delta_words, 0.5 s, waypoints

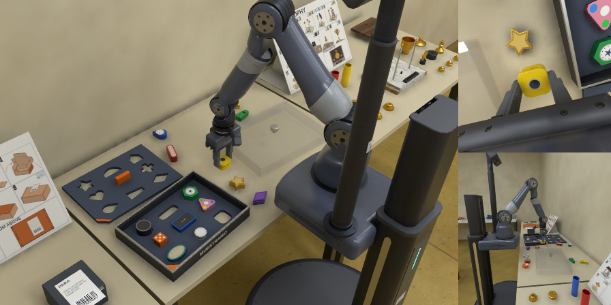R 8 1148 1303, 0 100 0, -70 0 -71, 44. Base. Camera 1232, 2 65 76, 100 -2 0

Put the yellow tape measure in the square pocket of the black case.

R right 3 up 7 near 169 ccw 4 close 10 B500500500
